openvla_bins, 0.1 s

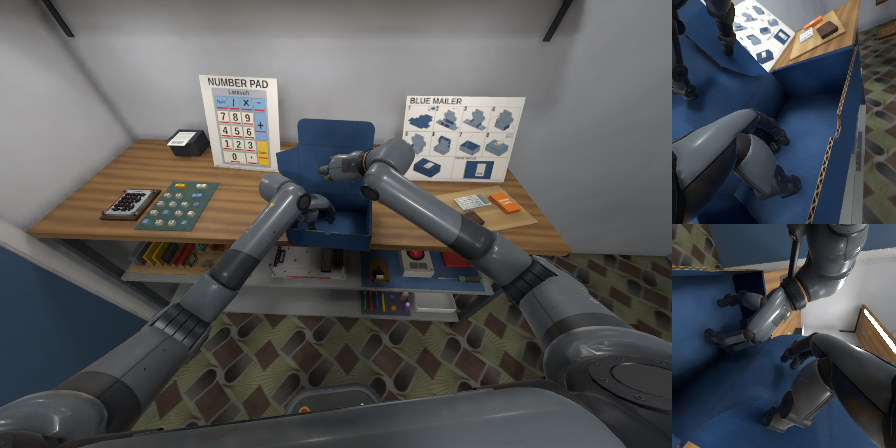R 18 -145 668, 1 -13 99, -100 -1 1, 75, tips 17 3 123, 28 94 125, 6 94 124, -13 40 66. L -47 1 733, 5 68 73, -73 53 -43, 47, tips 17 -15 124, 26 -78 125, 6 -79 125, -13 -40 67. Base. Head -6 49. Camera 1435, 0 -65 -76

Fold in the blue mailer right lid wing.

130 140 118 129 130 131 201 128 127 128 128 128 128 128 128 128 128 128 128 128 128 128 128 128 128 126 128 128 128 128 128 128 128 128 128 128 128 128 128 128 128 128 128
